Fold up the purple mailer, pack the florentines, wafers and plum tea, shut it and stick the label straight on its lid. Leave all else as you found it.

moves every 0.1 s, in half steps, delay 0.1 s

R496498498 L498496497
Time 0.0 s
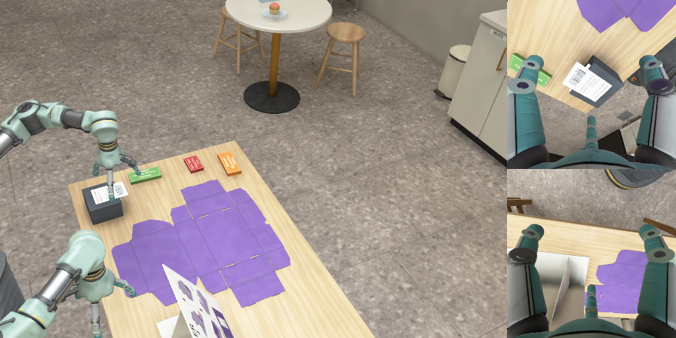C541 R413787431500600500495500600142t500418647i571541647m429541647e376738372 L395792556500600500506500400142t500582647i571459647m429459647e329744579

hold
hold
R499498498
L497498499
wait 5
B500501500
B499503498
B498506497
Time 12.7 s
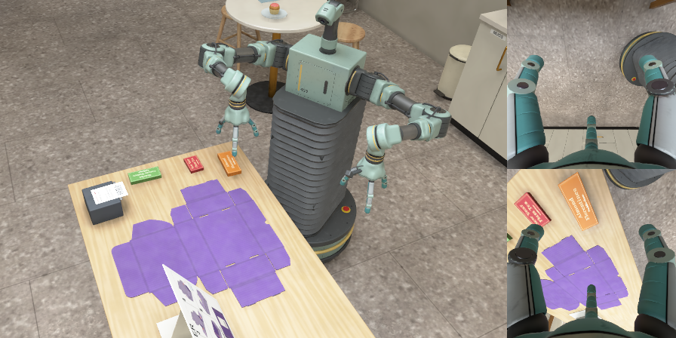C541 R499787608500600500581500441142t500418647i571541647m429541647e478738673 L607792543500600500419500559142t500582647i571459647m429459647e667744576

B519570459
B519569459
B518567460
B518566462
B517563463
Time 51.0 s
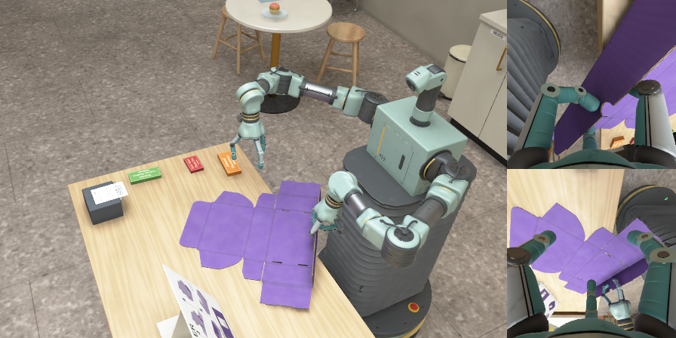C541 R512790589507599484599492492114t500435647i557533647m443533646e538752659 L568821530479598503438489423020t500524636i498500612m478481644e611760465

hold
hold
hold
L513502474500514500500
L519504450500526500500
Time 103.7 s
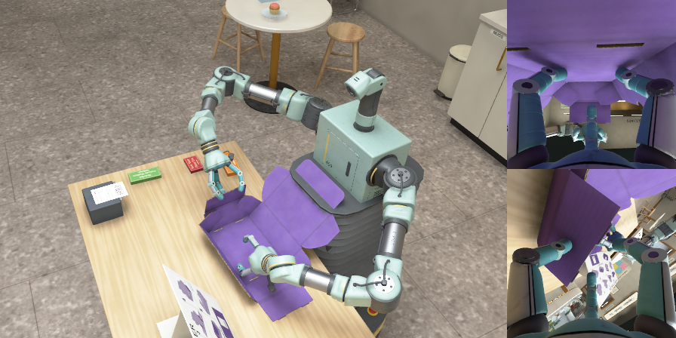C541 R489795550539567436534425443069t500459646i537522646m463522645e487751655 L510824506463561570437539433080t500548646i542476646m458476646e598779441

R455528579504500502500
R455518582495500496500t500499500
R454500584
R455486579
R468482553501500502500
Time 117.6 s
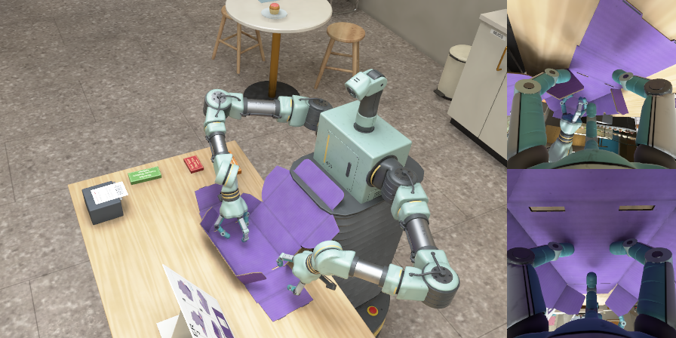C541 R501828530518594470598482503058t500464638i533519639m468519640e480751613 L542816478470588538500540408070t500543645i537478645m463478646e627762435

Ri514504505 L492516458493462472500
L492516458492462470500
Ri514505505 L494516457492462470500
Rt500500499 L493516460492462470500
L495516459493462472500
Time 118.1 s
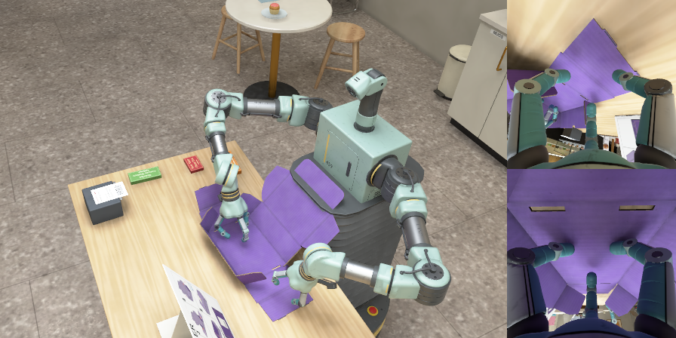C541 R501828530518594470598482503058t500464638i533519639m468519640e480750613 L541821468481595526534531411070t500543645i537478645m463478646e620759436

L493516460494464473500
Rt500498502 L496510472493474481500
hold
hold
L501498502500500500500
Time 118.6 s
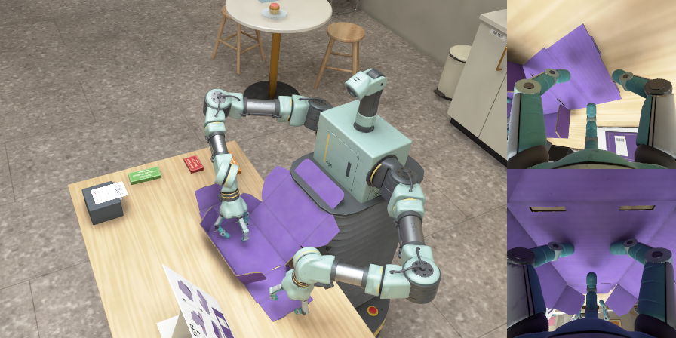C541 R501828530518594470598482503058t500464639i533519640m468519640e480750613 L540823464488597521550524417070t500543645i537478645m463478646e616758436

Rt500497501i515505504
hold
L499500503
Rt500496502 L499512505496500498500
L496522509494500497500
L497528511
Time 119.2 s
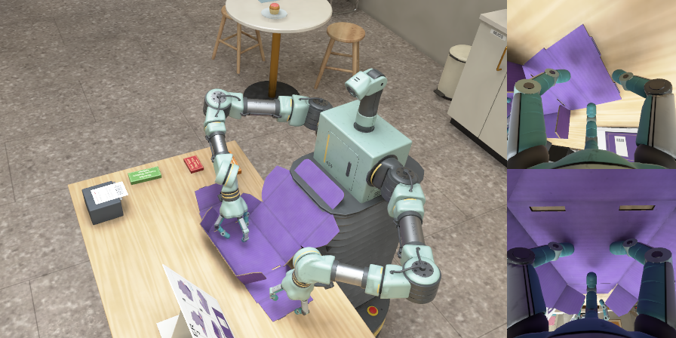C541 R501828530518594470598482503058t500464639i533519640m468519640e480750613 L540825464489597520550523416070t500543645i537478645m463478646e614759436

Rt500496502 L496522509
Rt500495502 L498512508498500501500
L497504506
L496502509
Rt500495502 L495502512
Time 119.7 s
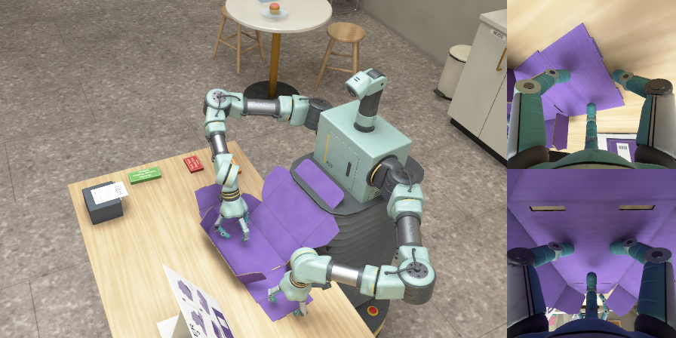C541 R501828530518594470598482503059t500463639i533519640m468519640e480750613 L539827465489598518550521416070t500543645i537478645m463478646e613760436

Ri515506504 L495502515
L495502515
hold
L499500505503500501500t500499501
Ri515506503 L501496502513500506500
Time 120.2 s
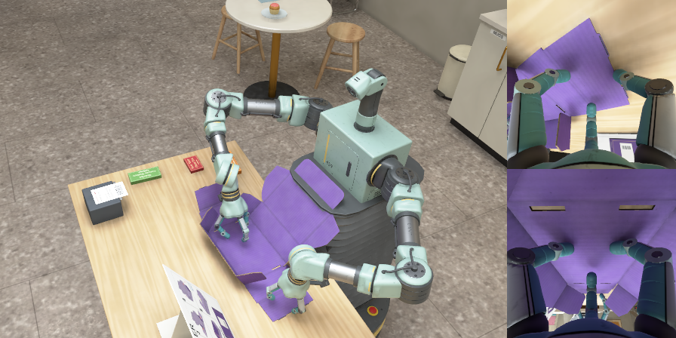C541 R501828530518594470598482503059t500463639i533519640m468519640e480750613 L538827467489598518550521416071t500545645i537478645m463478646e611760436

L502492499524500514500t500498501
Rt500494501i515507503 L504488495534500519500t500497500
L506484494537500520500t500497500
L506482494538500522500t500497500
L505480493538500522500
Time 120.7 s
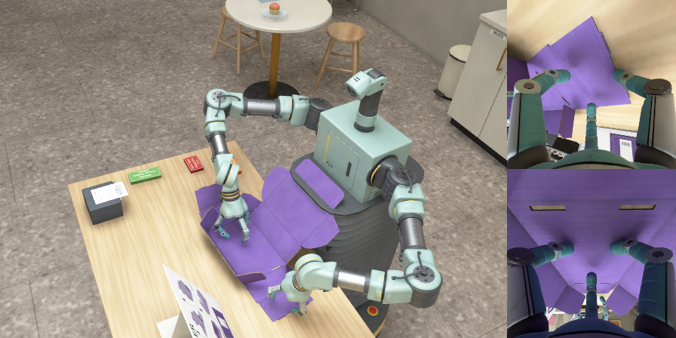C541 R501828529518594470598482504060t500463638i534519639m468519640e480750613 L539825467478590537546543423070t500543646i537478645m463478646e621764435

Rt500495502 L505478493536500523500
Ri514507504 L503476494535500521500t500497499
Rt500496502 L502474496532500519500
L500472500525500516500
Ri513507504 L497468506515500510500t500494499
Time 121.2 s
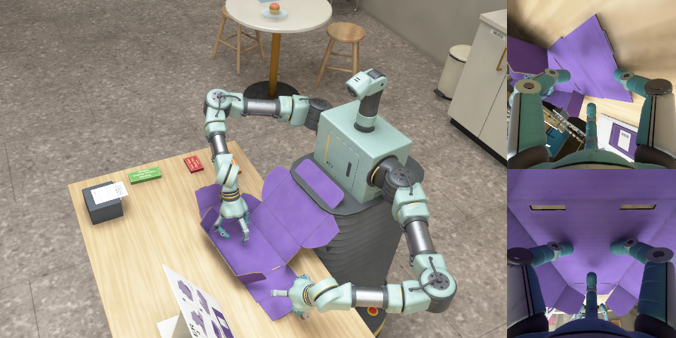C541 R501828529518594470598483504060t500463639i534519639m468519640e480750613 L539820465467576556539565435072t500546646i537478645m463478646e630768436

L494466513507500505500t500493499
L490464519t500492499
L488464523
Rt500496502 L487466526t500491499
Ri513507505 L485468527t500490499
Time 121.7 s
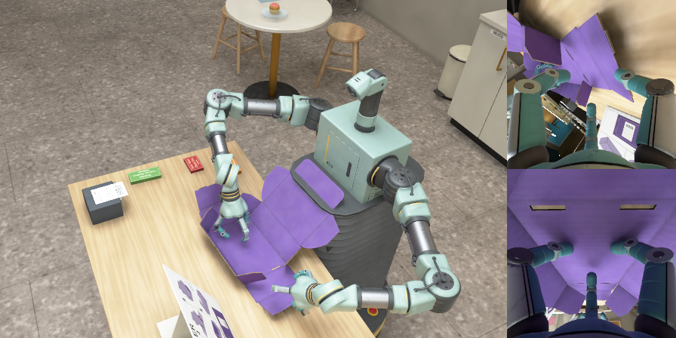C541 R501828530518594470598483504060t500463639i534519639m468519640e480750613 L539813466464573559538569438072t500546646i537478645m463478646e630767435

L485472530
Rt500497502 L483474531t500491499e478488499
Ri512507505 L488484523
L494494510
L507508492t500499500
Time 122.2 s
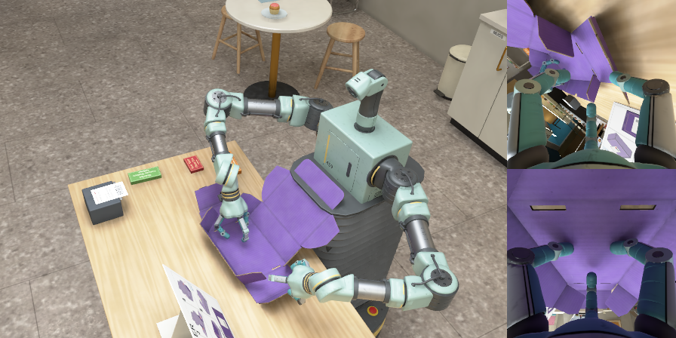C541 R500828530518594470598483504059t500463639i533519640m468519640e480751613 L536808471465572559537569438066t500537644i537478645m463478646e627764435

Rt500496501 L517518474t500504501
L525528460497500499500t500506501
Ri512506504 L528538456494500497500t500506501
L523542464490500494500
L517542474490500494500
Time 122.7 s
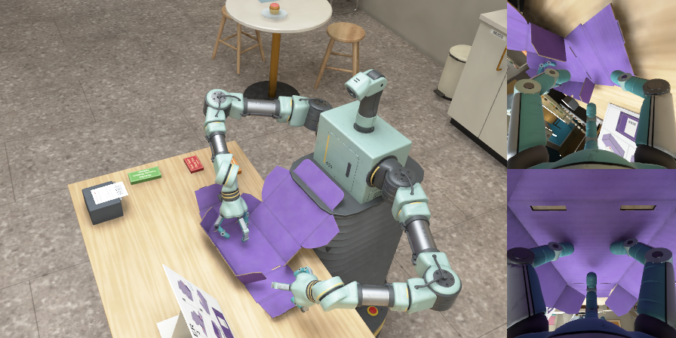C541 R501828530518594470598482504059t500463639i533519640m468519640e480751613 L540813464465573558538568437069t500542646i537478645m463478646e631766436

L509538488
L503534498496500498500
L501522502
hold
hold
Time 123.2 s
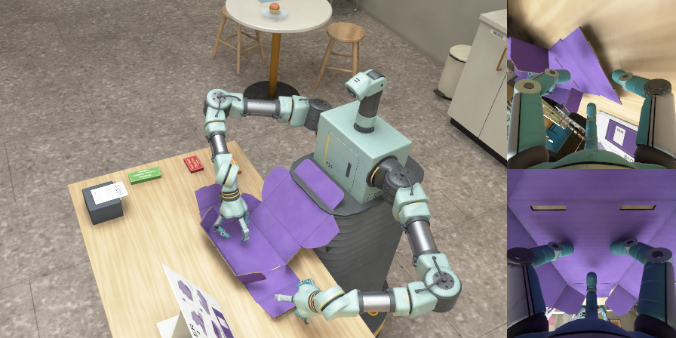C541 R501828530518594470598482504059t500463639i533519640m468519640e480751613 L542821461467576555539565434070t500543646i537478645m463478646e631768436

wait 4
L499496503
hold
Ri512506503
hold
hold
Ri511506504 L491500517
L481502532
L473502546
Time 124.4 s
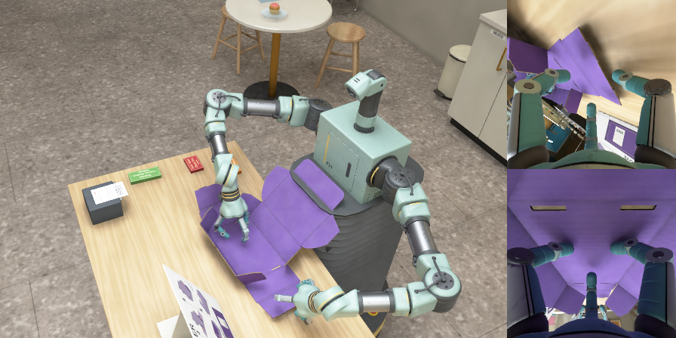C541 R501828530518594470598483504059t500463639i533519639m468519640e480751613 L541821462467576555539565435070t500543646i537478645m463478646e630768436

L471498549
L472494548
L477488544
L482470533
Ri511505504 L488450523
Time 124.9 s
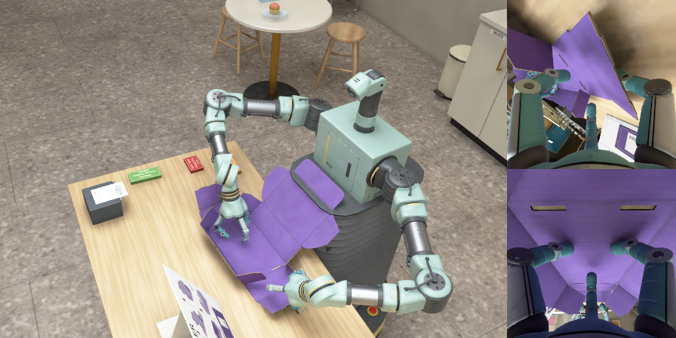C541 R501828530518594470598482504059t500463639i533519639m468519640e480751613 L535821472467576555539564434070t500543646i537478645m463478646e625768435

L490434519
L490430522501500502500
L485432527504500502500
L482436533507500505500t500498500
L478440538510500506500
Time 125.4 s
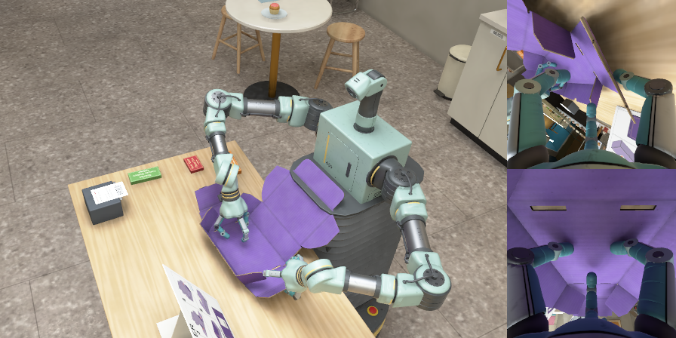C541 R501828530518594470598483504059t500463639i533519639m468519640e480751613 L532806477466575557538566436071t500545646i537478645m463478646e622764435

L477446544513500506500
L472452548513502506500t500497499e470492501
Ri510505504 L471458554513502506500e469496502
L468466557511500507500t500497499e467498503
L468472560511500507500e465504504
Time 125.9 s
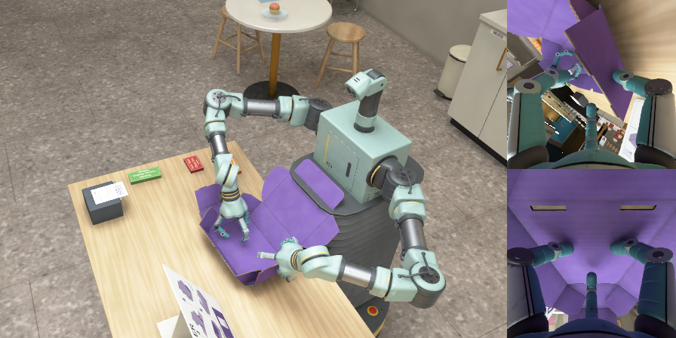C541 R501828530518594470598482504059t500463639i533519639m468519640e480750613 L527797486463569563535573441070t500544645i537478645m463478646e617762436

L466480561513500506500
L464486562513500506500t500498500
Rt500497502 L464496562
L470500556
L493498516498500501500
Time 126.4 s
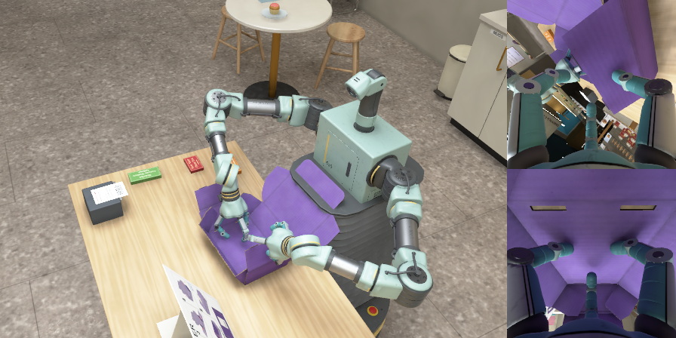C541 R501828530518594470598483504059t500463639i533519639m468519640e480750613 L519794499460562568532578447069t500542645i537478645m463478646e608764437

L520494467497500499500
L541498430492500498500
Ri510504505 L548508419490500494500t500500501
L547522422486500492500
Ri510504504 L546532423488500491500t500501501
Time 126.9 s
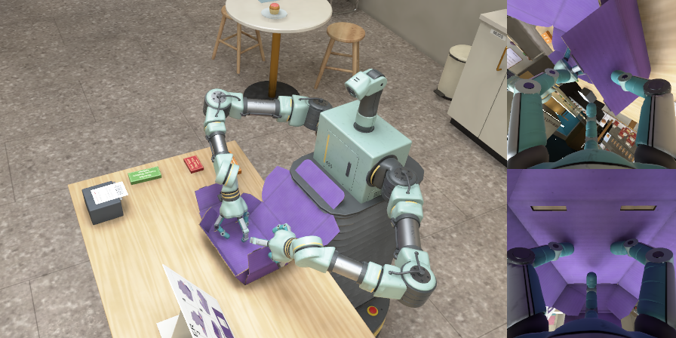C541 R501828530518594470598483504059t500463639i533519640m468519640e480750613 L526795488462567564534575443069t500542646i537478645m463478646e617762436

Ri510504504 L546530423496500498500t500501500
L548518419506500503500
L550500418
L547484422503500501500t500501500
L532482447
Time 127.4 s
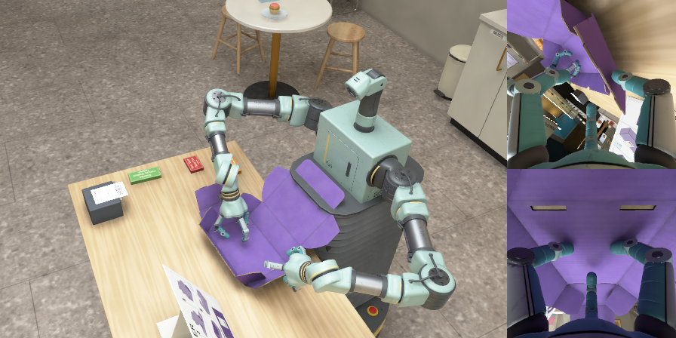C541 R501828530518594470598483504059t500463639i533519640m468519640e480750613 L535799472461566565534575443069t500543646i537478645m463478646e629764435

hold
hold
hold
Rt500496501
hold
Ri509504503 L502496511492504502500t500494494i493505490m507504490
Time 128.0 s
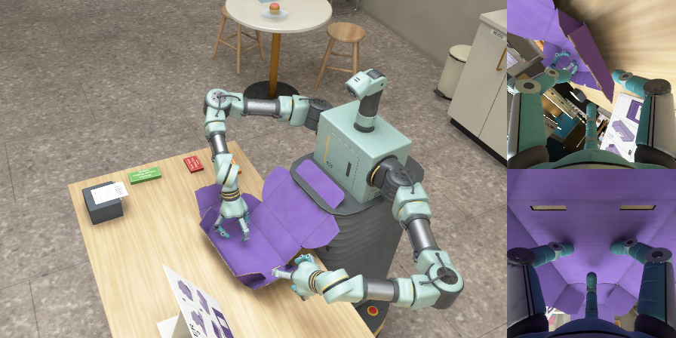C541 R501828530518594470598483504059t500463639i533519640m468519640e480750613 L538797467462567564534574443070t500543646i537478645m463478646e630763435

L503492529480514505500t500490490i489507487m510506487
L505486545470522508500t500489488m509505489
L506482559464526509500t500492496i497501500m502501500
L508480562463528508500t500492497i490506497m510506497
L509480564461528509500t500504502i499500499m501501498e469464502
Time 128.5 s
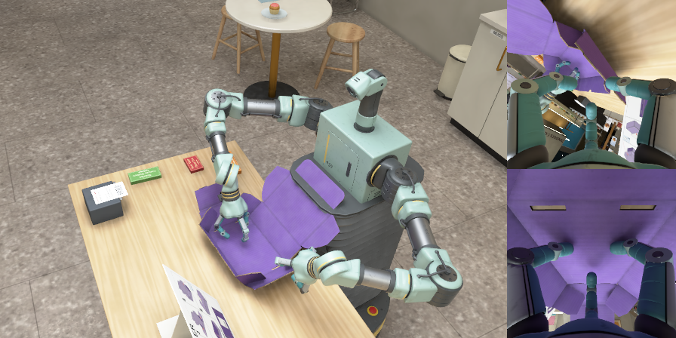C541 R501828530518594470598483504059t500463639i533519639m468519640e480750613 L539795476467577555521562425043t500529636i526485635m474485636e628759435

L510484566463528508500t500504497e467460503
L511490567461526509500t500501498i501499498m500500498e467464503
L512500565463526508500t500498497i502499500m498499500
L515510563463528508500
L518524559463528508500
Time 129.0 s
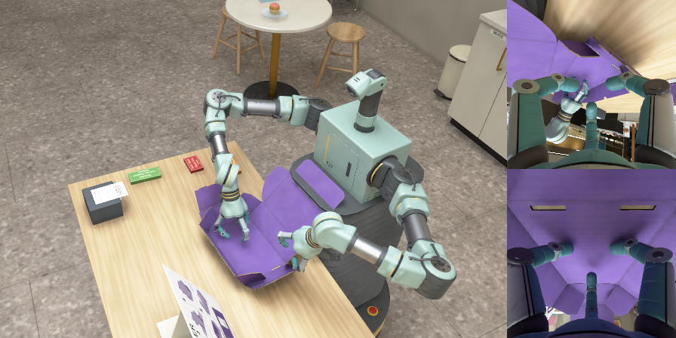C541 R501828530518594470598483504059t500463639i533519639m468519640e480750613 L542794489472588537501539408042t500530633i525485632m475486632e621752436

L522540554461528509500
L527560547462528510500
L532578539464528509500
L530574529472522507500
L519546517481512504500
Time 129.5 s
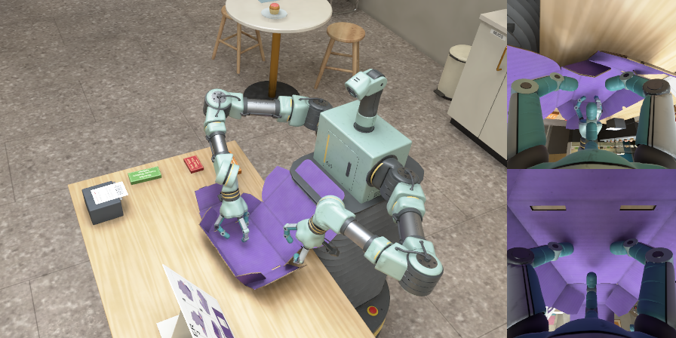C541 R501828530518594470598483504059t500463639i533519639m468519640e480750613 L547808498471594518480512403043t500530633i526485633m474485632e613752437

hold
hold
L501498502
hold
L499508503503500501500
L495524503504498502500
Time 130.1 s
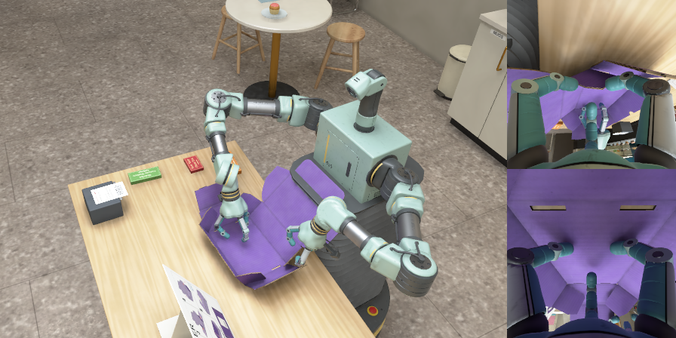C541 R501828530518594470598483504059t500463639i533519639m468519640e480750613 L548810498471595515478508403043t500530633i526485633m474485632e611753437

L491538505506494503500
Rt500497502 L491546505507492505500
L491538505
hold
Rt500496502
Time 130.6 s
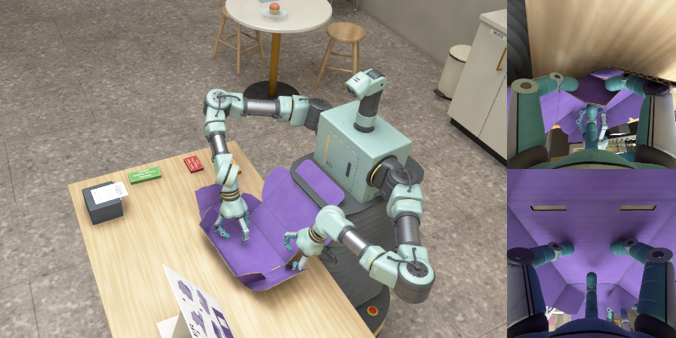C541 R501828530518594470598483504059t500463639i533519639m468519640e480750613 L546819499468593518481512403043t500530633i526485633m474485632e612760436

Ri508504504
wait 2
Lt500497500i496503500m504502500
hold
L499498503t500494500i496503500m504502500
Ri508503504 Lt500495500i495502500m504502500
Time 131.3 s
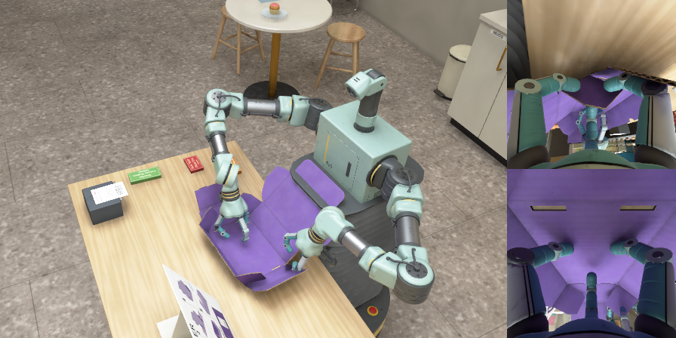C541 R501828530518594470598483504059t500463639i533519640m468519640e480750613 L546818499468593518481512403034t500526632i522488633m478487632e612760436

Lt500496500i495502500m504502500
Lt500497500i495502500m504502500
Lt500497500i496503500m504502500
Lt500497500i496503500m504503500
Lt500496500i496503500m504503500
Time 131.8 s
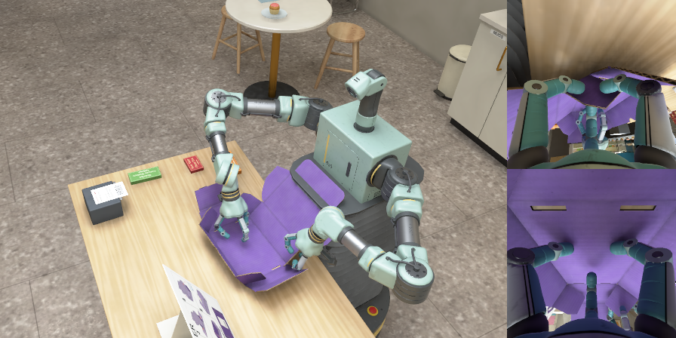C541 R501828530518594470598483504059t500463639i533519640m468519640e480750613 L546818499468593518481512403023t500521633i516491633m483490633e611760436

Lt500496500i495503500m504503500
Lt500496500i495503500m504502500
Rt500496501 Lt500496500i495503500m504502500
Lt500496500i495503500m504502500
Lt500495500i495503500m504502500
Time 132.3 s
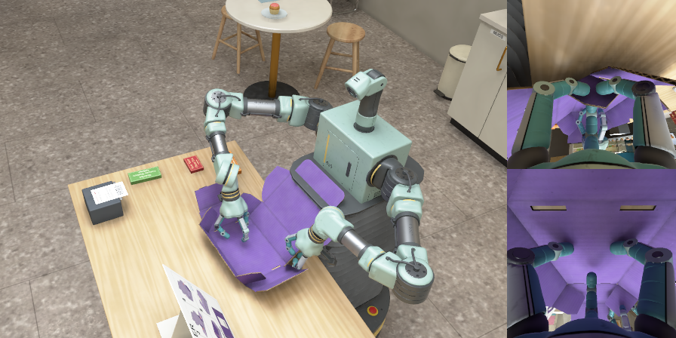C541 R501828530518594470598483504059t500463639i533519640m468519640e480750613 L546818499468593518481512403009t500515633i509495633m489494633e611760436

Lt500495500i495503500m504502500
Lt500495500i499500499m500500499
Lt500495500
Lt500495500
Li499500499
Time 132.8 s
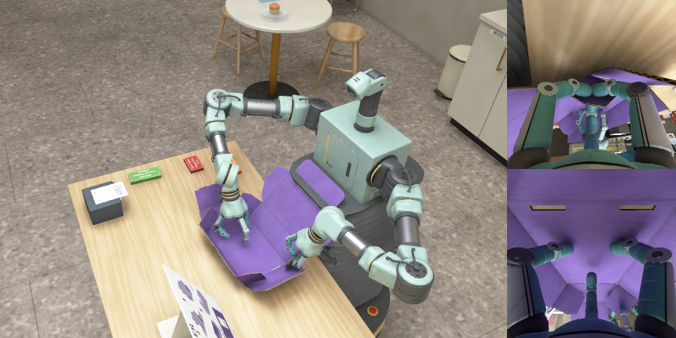C541 R501828530518594470598482504059t500463639i533519640m468519640e480750613 L546818499468593518481512403003t500508633i507496633m489493633e611760436

Ri508504503 Lt500493494i489506491m511506492
Lt500487488i481512482m520511484
Rt500497501 Lt500483483i476515473m525514475
Rt500497502 Li477513475m524514476
hold
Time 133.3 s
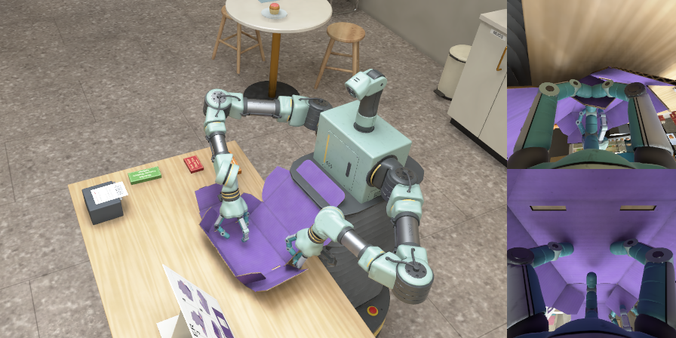C541 R501828530518594470598483504059t500463639i533520639m468519640e480750613 L546819499468593518481512402000t500506632i505497632m490494632e611760436

L498496501i477513475
Le497490502
Ri508503504
L499496503
hold
L498496504
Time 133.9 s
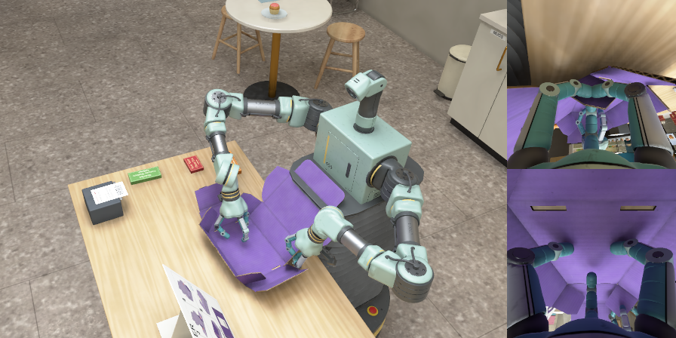C541 R501828530518594470598483504059t500463639i533519639m468519640e480751613 L546819499468593518481512402000t500506632i505497632m490494632e611758437

hold
hold
L499496503
Ri508502503 L498496504
hold
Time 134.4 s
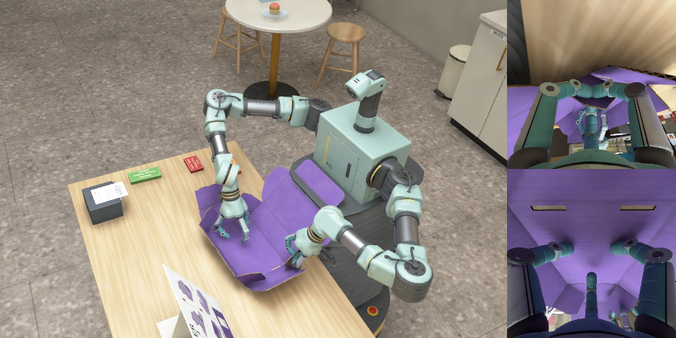C541 R501828530518594470598483504059t500463639i533519639m468519640e480751613 L546818500468593518481512403000t500506632i505498632m490494632e610758437

hold
hold
Rt500497501 L491494501501504486500
L480494498504510470500
Rt500497501 L471494498505516460500
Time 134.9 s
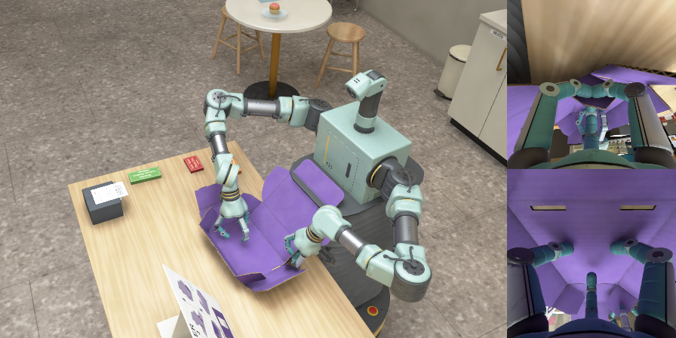C541 R501828530517594470598483504059t500463639i533519639m468519640e480751613 L545818499475595519480514403000t500506632i505498632m490494632e607757437

L470494496507518457500
L471498498508520458500
Ri507502504 L471500498508520458500
L471502498509522460500
L471504498511522459500
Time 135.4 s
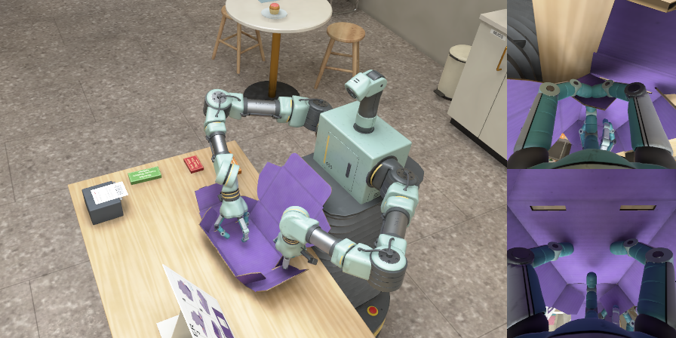C541 R501828530518594470598483504059t500463639i533519639m468519640e480751613 L539818499508596526472527408000t500506632i505498632m490494632e591753443

L473506497511524459500
L474508499512524461500
L475510501512524461500
L477512500514522464500
L485510502510516473500
